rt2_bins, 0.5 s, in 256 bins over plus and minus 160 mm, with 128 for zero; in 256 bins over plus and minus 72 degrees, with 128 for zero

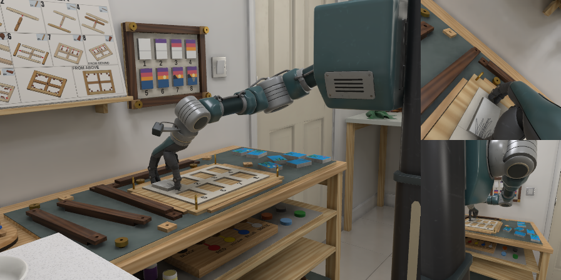R 498 230 40, 0 0 -100, 100 1 0, 76, tips 15 1 124, 24 92 125, 6 92 125, -10 43 56, -22 42 51. Base. Camera -322 891 357, 68 -70 -19, -72 -69 -4

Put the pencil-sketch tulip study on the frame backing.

0 125 120 146 128 128 132 49 128 128 128 128 128 128 128 128 128 128 126 131 129 126 130 128 128 128
